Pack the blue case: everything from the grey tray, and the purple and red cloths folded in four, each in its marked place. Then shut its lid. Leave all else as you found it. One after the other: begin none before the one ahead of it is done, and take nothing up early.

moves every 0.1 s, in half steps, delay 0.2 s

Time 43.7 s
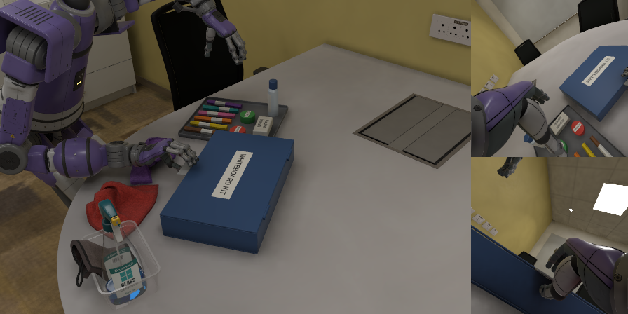C534 R459695529582550473547413484036t515522624i521572626m504572625r488573622e334683531 L483645600500600500416500555096t515512623i521394624m504394625r487393622e452605689

Rt500505500i500494500m500495500r500495500
Rr500495500
Rt500504500i500494500m500495500r500495500
Rt500504500i500494500m500495500r500495500
Ri500494500m500495500r500495500
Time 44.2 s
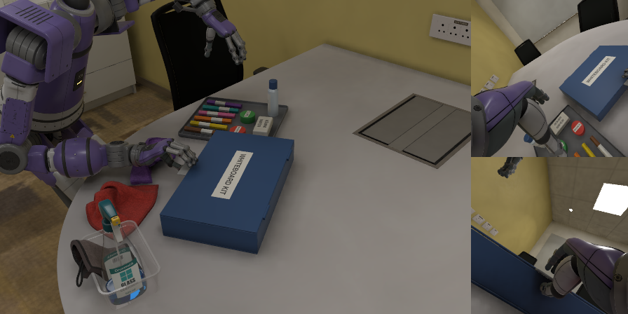C534 R459695529582550473547413484026t515526624i521567626m504568625r488568622e334683531 L483645600500600500416500555096t515512623i521394624m504394625r487393622e452605689

Rt500504500i500494500m500495500r500495500
Rt500504500i500494500m500495500r500495500
Rt500504500i500494500m500495500r500495500
Rt500504500i500494500m500495500r500495500
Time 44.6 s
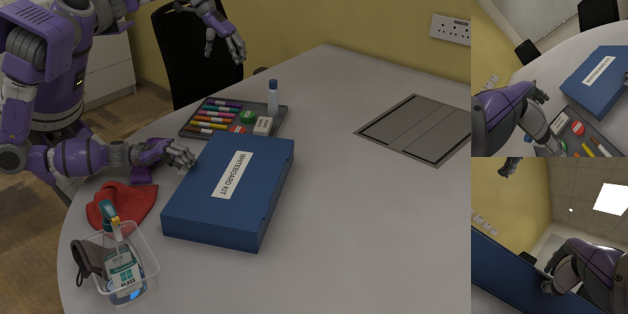C534 R459695529582550473547413484015t515530624i521559626m504562625r488562622e334683531 L483645600500600500416500555096t515512623i521394624m504394625r487393622e452605689

Rt500504500i500499499m500495500r500495500
Rt500504500m500495500r500495500
Rt500501500i500498499m500499500r500494500
Rt501509497i500491498m500497498r500494500
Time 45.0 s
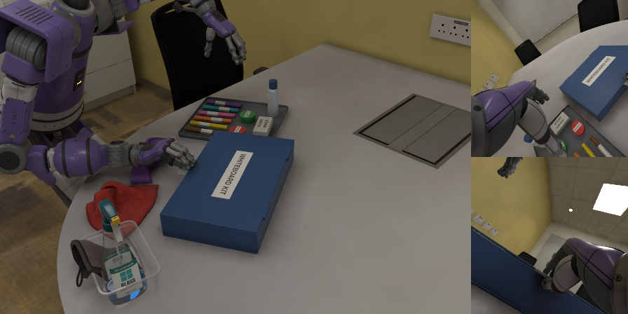C534 R458695529582550473547413484007t515534624i521557626m504556626r488556622e334683531 L483645600500600500416500555096t515512623i521394624m504394625r487393622e452605689

Rt502518493i499486496m500495497r500497498
Rt503525489i499483493m501493496r501494497
Rr501494497
Rt502523491i499484493m501493497r501495498
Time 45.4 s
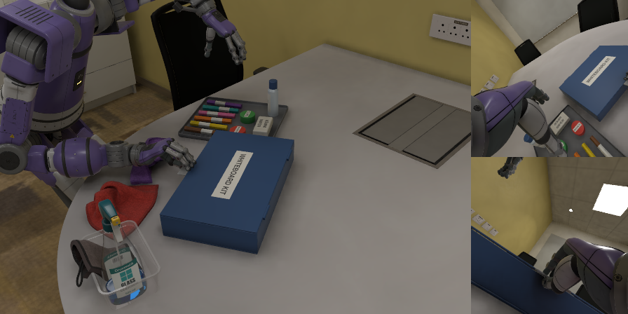C534 R458695529582550473547413485004t515536624i521554626m504556625r487553622e334683531 L483645600500600500416500555096t515512623i521394624m504394625r487393622e452605689

hold
hold
hold
R500500500
R500496500
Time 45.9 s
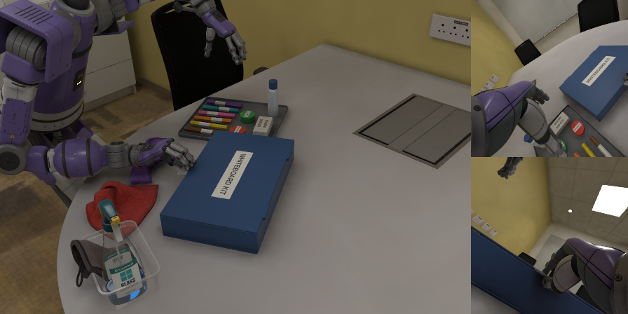C534 R458695528583549473546413485003t516536624i523554626m505555625r488553622e334683531 L483645600500600500416500555096t515512623i521394624m504394625r487393622e452605689

R500492500
R500490500
R500490500
R498490501
R498490501
